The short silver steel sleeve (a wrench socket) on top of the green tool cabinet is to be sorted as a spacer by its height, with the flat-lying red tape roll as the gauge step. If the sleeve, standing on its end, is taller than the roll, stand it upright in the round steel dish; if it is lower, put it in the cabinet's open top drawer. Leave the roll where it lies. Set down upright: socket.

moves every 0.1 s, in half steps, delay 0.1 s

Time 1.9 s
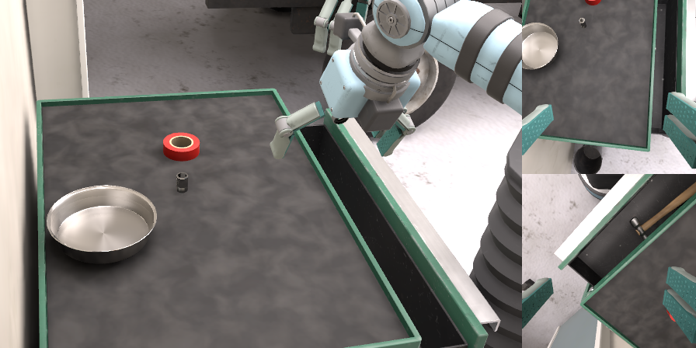C534 R543622529500600500450500414120e602574523 L527610423482590540593503536120e583570364

hold
L498500500
L490502497502498502500
L476506495506496506500
L461514490507494510500
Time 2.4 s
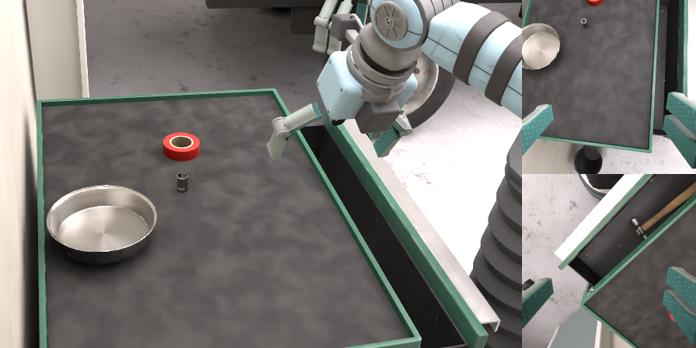C534 R543622530500600500450500414120e602575523 L525610423480589541593504537120e583571364

L447522487509490513500
L434528490511486515500e474588502
L422536495513482515500e469602514
L416548505513480515500e462612530
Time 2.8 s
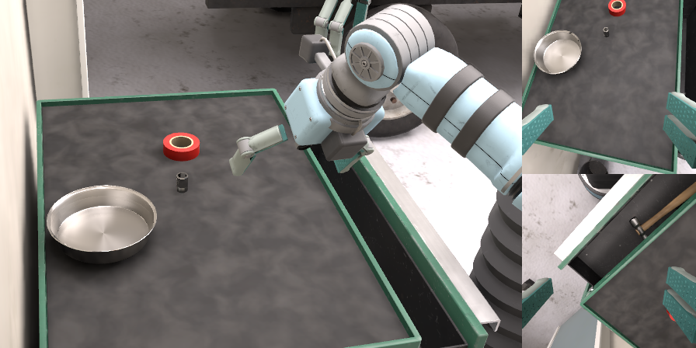C534 R543622529500600500450500414120e602575523 L513615420469583546589508544120e579586363

L413558519513478513500e457614550
L416564537514476509500e456612568
Re504494500 L420568557512476505500
L431568576508478502500
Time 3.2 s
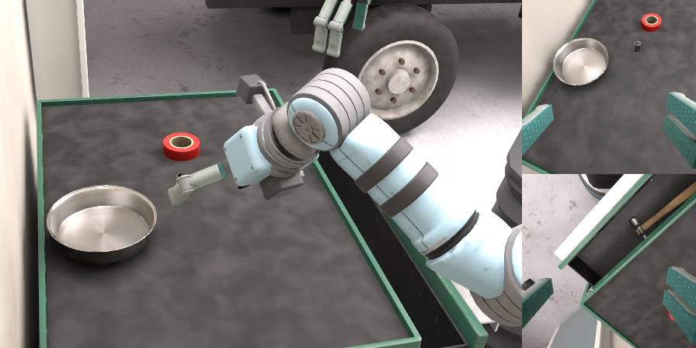C534 R543622529500600500450500414120e602575523 L494629425458576550581507558120e569611374

L446564595506480500500
L461556610504484498500
L475548621502488496500
L489534618500492496500
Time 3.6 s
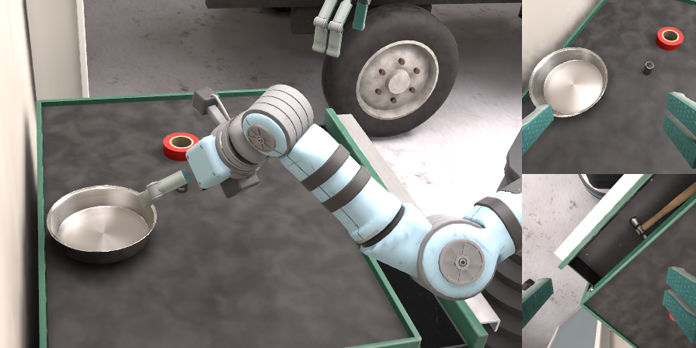C534 R543622529500600500450500414120e602575523 L483643446454575548574502567120e560627399

L499524614498496496500
L506514599498498496500
L509506579498498498500
L509502557498500500500
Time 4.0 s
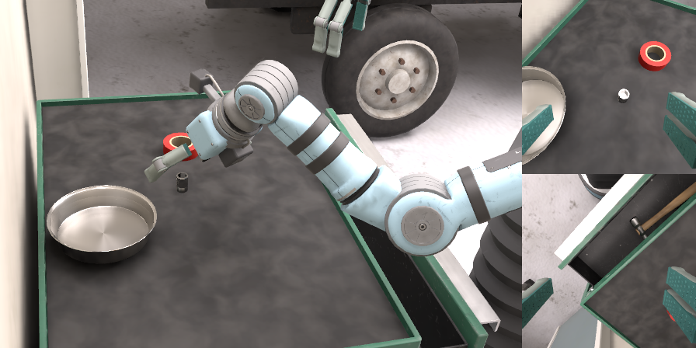C534 R543622530500600500450500414120e602575523 L483648470457577546573500569120e558631422

L506500530
L503500510
Re504492498
hold
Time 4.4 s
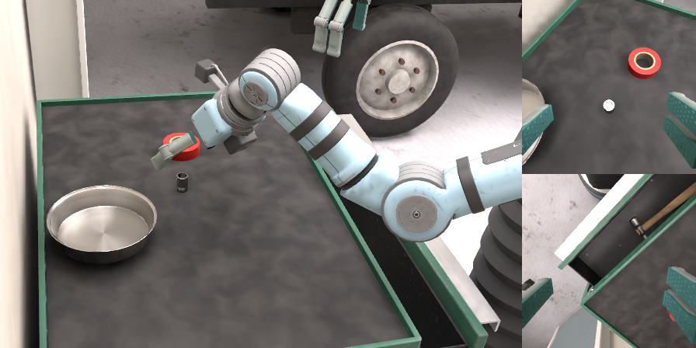C534 R543622530500600500450500414120e602576523 L484648476456578546573500569120e558632430

hold
L498518504500500498470
L494538508500500498460
L491548510500500500460
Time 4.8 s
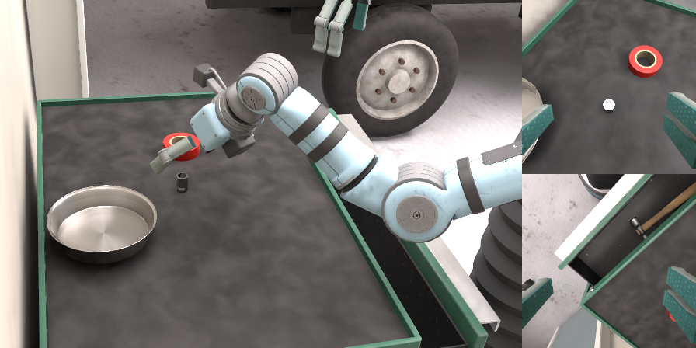C534 R543622529500600500450500414120e602575523 L483651476457578546573500569120e558632430

L491550510500500502460
L494540508
L496528506
L500514502500500500460
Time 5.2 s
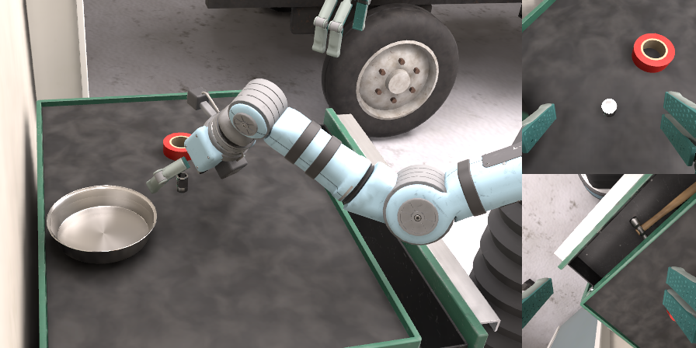C534 R543622529500600500450500414120e602575523 L482660478457578546573500568109e560634431

L502504500500500500460
Re504492500 L500500500500500500460
L500500500500500500460
L500500500502500500461
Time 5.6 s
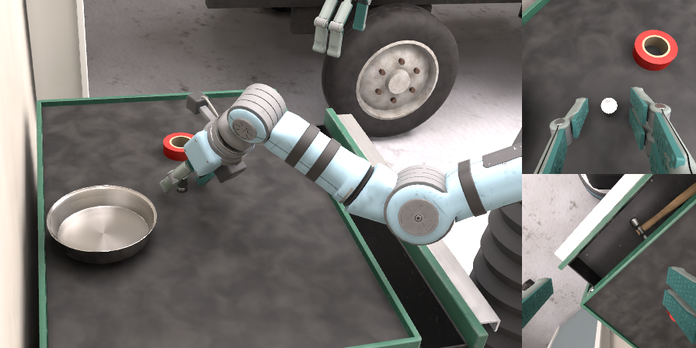C534 R543622529500600500450500414120e602575523 L481662478457578546573500568041e560634432

hold
hold
hold
L494472492498494500492
